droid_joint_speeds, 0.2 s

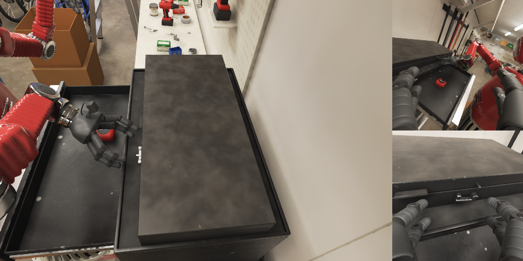R joints 113 24 -112 133 -132 101 28, 492 -119 136, 83 -25 -50, -23 -97 10, 100, tips 18 -58 146, 18 58 146, -18 58 146, -18 -58 146. L joints 2 51 62 122 -38 92 -88, 250 362 328, 34 -94 -10, -85 -35 39, 126, tips 18 74 147, 18 -74 147, -18 -74 147, -18 74 147. Torso joints 736. Camera 607 -525 684, 13 63 -77, 99 -11 7

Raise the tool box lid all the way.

[0.01, -0.11, -0.03, -0.12, -0.08, -0.03, 0.00, 0.21, 0.000, 0.000, 0.000, 0.000, 0.000, 0.000, 0.000, 0.000, 0.000, 0.000, 0.000, 0.000, 0.00, 0.01, -0.01, 0.00, 0.00, -0.01, 0.00, 0.00, 0.000, 0.000, 0.000, 0.000, 0.000, 0.000, 0.000, 0.000, 0.000, 0.000, 0.000, 0.000, -0.003]
